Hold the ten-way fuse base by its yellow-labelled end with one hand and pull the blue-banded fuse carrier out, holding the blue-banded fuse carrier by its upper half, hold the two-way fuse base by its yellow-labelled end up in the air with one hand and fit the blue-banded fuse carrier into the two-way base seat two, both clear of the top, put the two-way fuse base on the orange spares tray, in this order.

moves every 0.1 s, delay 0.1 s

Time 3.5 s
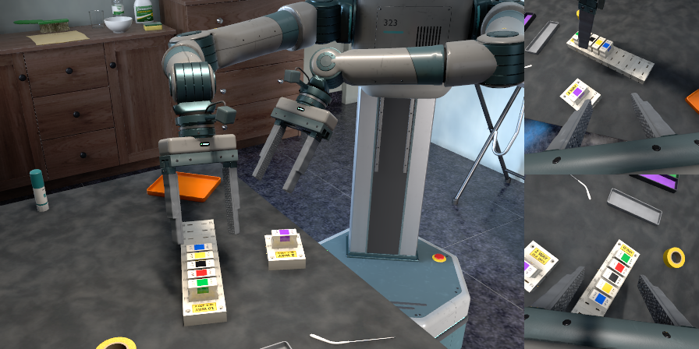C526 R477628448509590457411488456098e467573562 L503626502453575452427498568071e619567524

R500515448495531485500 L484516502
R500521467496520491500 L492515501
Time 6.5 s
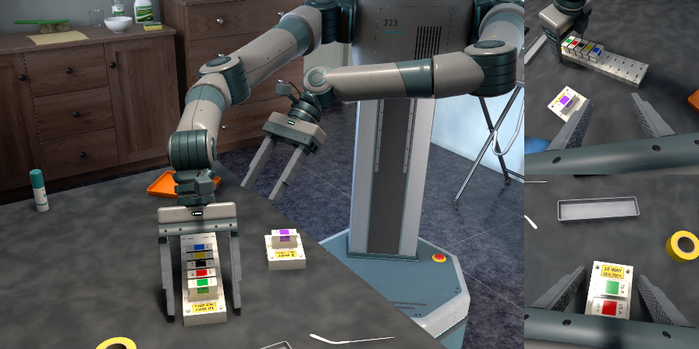C526 R477650434508587451401500484081e481585552 L499632503450571450429500571071e616572525

R502498502500500500460
R502498502500500500490
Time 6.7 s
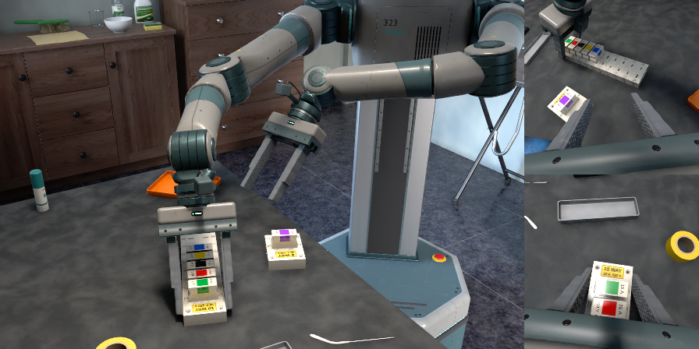C526 R477650434508587451401500484070e481585552 L499632503450571450429500571071e616572525

R502498502500500500490
R502498502500500500490
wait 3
R500498504500502500500
R499498510500507500500
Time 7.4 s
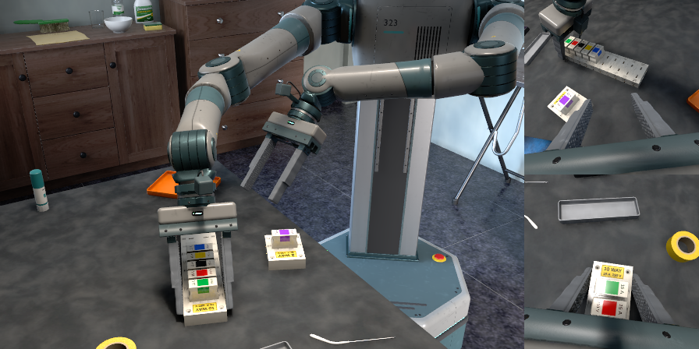C526 R477650434508587451401500484070e481585552 L499632503450571450429500571071e616572525

R498497517500513500500
R497497525500518500500
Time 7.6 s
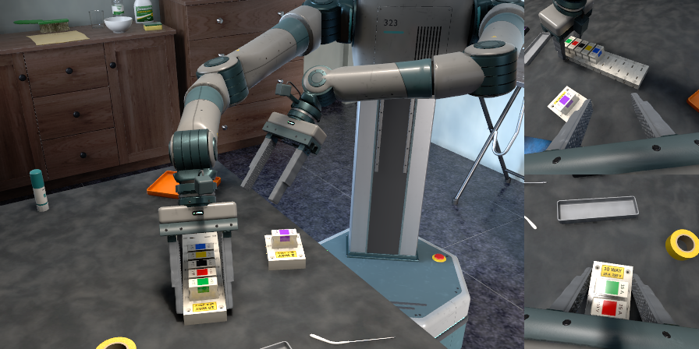C526 R477650435505587450401500490070e478585555 L499632502450571450429500571071e616572525

R496497530500521500500
R496498534500523500500
